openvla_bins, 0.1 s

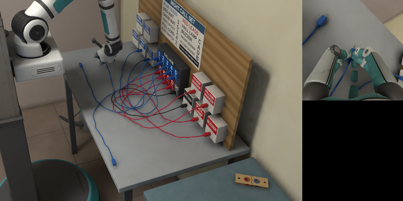R -268 -233 2184, -33 17 93, 94 9 32, 6, tips 0 -9 142, 6 -2 140, 6 8 141, -2 13 143, -11 -9 144. Base. Camera 1201, 5 -80 -60

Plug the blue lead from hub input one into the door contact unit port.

128 127 127 128 128 128 27 128 128 128 128 128 128 128 128 128 128 128 128 128 128 128 128 128 128
